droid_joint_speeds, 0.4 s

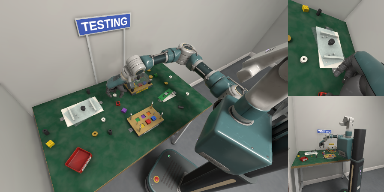R joints 96 25 -89 97 74 -65 40, 562 76 905, -2 -3 -100, 80 61 -4, 23, tips 15 21 124, 15 73 125, 7 43 74, -10 40 66, -22 39 59. Torso joints 556. Base. Camera 209 410 1460, 31 -59 -75, -81 -58 12

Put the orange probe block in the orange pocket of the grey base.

[-0.16, 0.08, 0.12, -0.67, 0.45, 0.14, -1.49, 0.77, 0.000, 0.000, 0.000, 0.000, 0.000, 0.000, 0.000, 0.000, 0.000, 0.000, 0.000, 0.000, 0.000, 0.000, 0.000, 0.000, 0.000, 0.000, 0.000]
